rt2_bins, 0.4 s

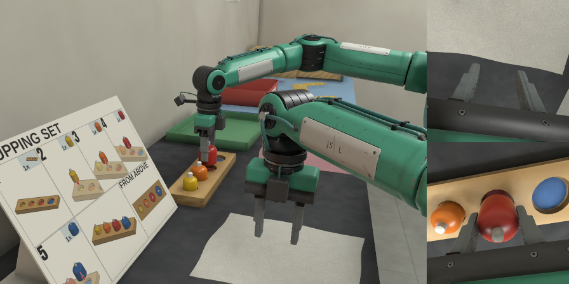R 701 -38 69, 0 0 -100, 0 -100 0, 50. L 449 400 109, 1 0 -100, -100 6 -1, 50. Base. Camera 386 1045 478, 25 -91 -32, -96 -28 3

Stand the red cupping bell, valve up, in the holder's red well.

0 128 128 115 128 128 128 150 128 128 128 128 128 128 139 128 128 128
